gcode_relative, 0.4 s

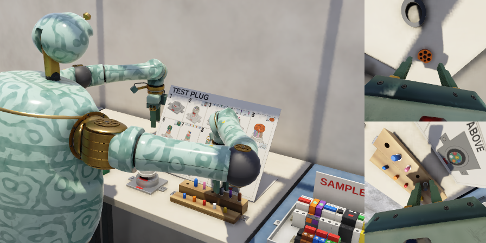R 465 -273 59, 0 0 -100, 97 -24 0, 22. L 638 236 76, 0 1 -100, 80 61 1, 65. Base. Camera -456 -1060 748, 64 67 -37, 73 -69 2

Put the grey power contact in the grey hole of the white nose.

T1 G91 G1 X-1.0 Y-0.3 Z2.6 A-0.5 B0.3 C-0.5 S7.2
